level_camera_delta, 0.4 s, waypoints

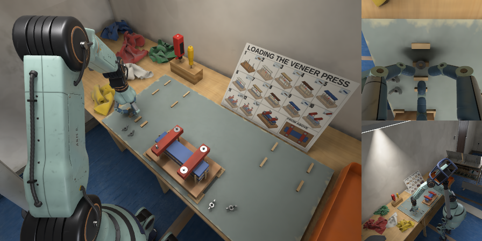R -284 689 598, 1 100 -1, 95 0 30, 29, tips 0 -23 132, 20 11 133, -20 11 132. Base. Camera 741, -6 79 61, 100 7 0

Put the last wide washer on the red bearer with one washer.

R493527502501500500499t500500500i500500500m500500500 B500500500
